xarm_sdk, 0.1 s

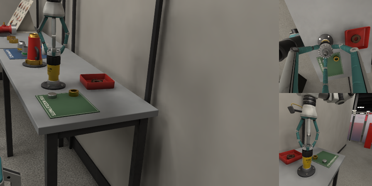R 371 9 913, 0 0 -100, 76 -65 0, 48, tips 0 -30 199, 26 16 199, -27 15 199. Base. Camera 131 -1207 1189, 46 83 -33, 89 -45 10
arm.set_servo_cartesian([370.6, 9.3, 912.5, 180.0, 0.0, 49.3])
arm.set_gripper_position(233)
arm.move_thumb(0.0, -29.6, 198.9)
arm.move_index(26.4, 15.6, 199.4)
arm.move_middle(-26.9, 15.3, 199.4)
base.move(0.0, 0.0, 0.0)

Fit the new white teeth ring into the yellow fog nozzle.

arm.set_servo_cartesian([370.4, 9.1, 907.6, 179.9, 0.0, 49.3])
arm.set_gripper_position(162)
arm.move_thumb(0.0, -15.9, 195.7)
arm.move_index(8.6, 5.0, 194.0)
arm.move_middle(-8.8, 5.2, 193.9)
base.move(0.0, 0.2, 0.0)
